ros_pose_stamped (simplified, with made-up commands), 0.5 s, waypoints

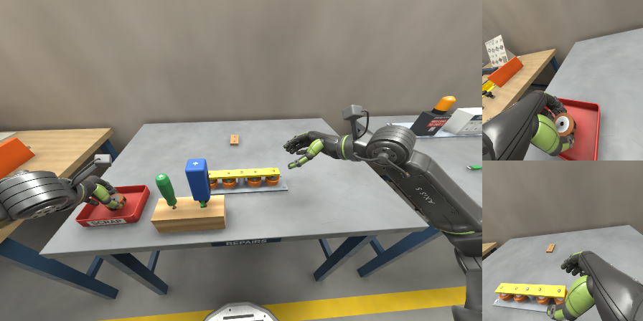R 473 -179 157, 12 73 -67, 99 -16 1, 73, tips 15 3 124, 21 90 125, 4 91 125, -12 91 122, -28 92 108. L 422 353 56, 18 -19 -97, -75 -66 -1, 41, tips 16 -19 124, 22 -74 125, 4 -76 126, -12 -69 122, -28 -71 109. Base. Head -4 41. Camera 105 -5 461, 76 -5 -65, -7 -100 0
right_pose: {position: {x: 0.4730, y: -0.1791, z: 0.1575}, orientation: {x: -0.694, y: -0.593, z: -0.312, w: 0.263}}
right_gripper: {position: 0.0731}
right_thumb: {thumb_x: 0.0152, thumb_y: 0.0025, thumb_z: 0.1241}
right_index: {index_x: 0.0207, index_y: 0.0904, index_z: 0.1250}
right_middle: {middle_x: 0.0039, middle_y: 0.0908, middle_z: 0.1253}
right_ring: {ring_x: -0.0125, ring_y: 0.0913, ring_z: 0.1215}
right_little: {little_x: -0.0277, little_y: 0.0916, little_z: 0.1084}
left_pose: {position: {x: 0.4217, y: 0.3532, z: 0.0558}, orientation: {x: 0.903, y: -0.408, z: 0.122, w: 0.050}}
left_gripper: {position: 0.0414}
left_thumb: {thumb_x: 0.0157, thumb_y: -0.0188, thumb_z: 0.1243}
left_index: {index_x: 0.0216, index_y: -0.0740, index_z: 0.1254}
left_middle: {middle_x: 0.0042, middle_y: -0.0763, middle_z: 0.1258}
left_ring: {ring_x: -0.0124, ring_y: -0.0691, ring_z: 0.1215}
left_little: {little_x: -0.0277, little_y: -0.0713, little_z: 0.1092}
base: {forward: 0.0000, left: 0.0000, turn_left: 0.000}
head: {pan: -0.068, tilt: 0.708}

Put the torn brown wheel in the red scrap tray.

right_pose: {position: {x: 0.4730, y: -0.1790, z: 0.1575}, orientation: {x: -0.694, y: -0.593, z: -0.312, w: 0.263}}
right_gripper: {position: 0.0730}
right_thumb: {thumb_x: 0.0153, thumb_y: 0.0028, thumb_z: 0.1241}
right_index: {index_x: 0.0207, index_y: 0.0897, index_z: 0.1250}
right_middle: {middle_x: 0.0040, middle_y: 0.0912, middle_z: 0.1252}
right_ring: {ring_x: -0.0124, ring_y: 0.0906, ring_z: 0.1213}
right_little: {little_x: -0.0277, little_y: 0.0923, little_z: 0.1084}
left_pose: {position: {x: 0.4221, y: 0.3530, z: 0.0224}, orientation: {x: 0.903, y: -0.408, z: 0.122, w: 0.049}}
left_gripper: {position: 0.0264}
left_thumb: {thumb_x: 0.0161, thumb_y: -0.0334, thumb_z: 0.1217}
left_index: {index_x: 0.0203, index_y: -0.0640, index_z: 0.1235}
left_middle: {middle_x: 0.0045, middle_y: -0.0692, middle_z: 0.1243}
left_ring: {ring_x: -0.0124, ring_y: -0.0689, ring_z: 0.1215}
left_little: {little_x: -0.0277, little_y: -0.0711, little_z: 0.1091}
